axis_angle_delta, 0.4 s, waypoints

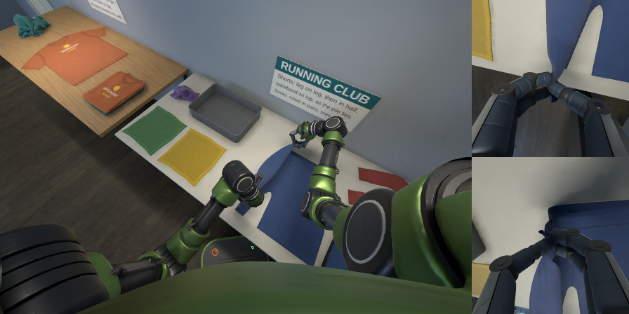R 588 -374 924, 14 16 -98, -66 -72 -21, 0, tips 0 -5 141, 12 9 145, -12 9 145. L 300 -65 1007, 20 12 -97, -62 -75 -22, 0, tips 0 5 141, 12 -6 144, -12 -7 144. Base. Camera 98 -9 1720, 48 -5 -87, -11 -99 0

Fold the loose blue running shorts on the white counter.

right position: -2.6 -2.9 0.5; rotation: 0.92 -0.32 0.20 3.8; thumb: 0.0 2.1 -1.2; index: 0.0 -2.2 -1.1; middle: 0.0 -2.1 -1.1
left position: -4.8 -5.2 0.8; rotation: 0.65 0.31 -0.69 1.2; thumb: 0.0 -2.2 -1.4; index: 0.0 1.8 -1.0; middle: 0.0 1.8 -1.0
base: 0.0 0.0 0.0
